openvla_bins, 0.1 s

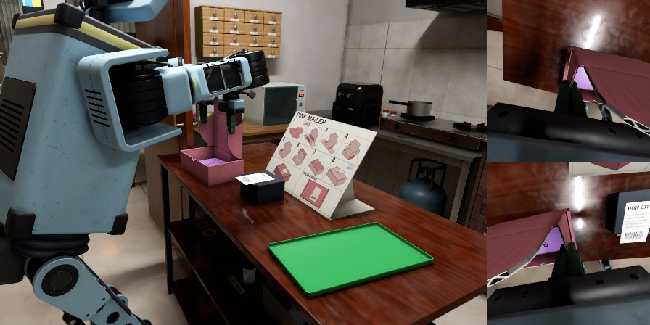R -47 -120 1265, 0 94 33, 58 27 -76, 2. L -174 -181 1444, -1 95 32, 53 28 -80, 2. Base. Camera 481, 2 -95 -31

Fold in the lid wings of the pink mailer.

122 132 127 137 135 117 0 124 133 125 137 130 115 1 128 128 128
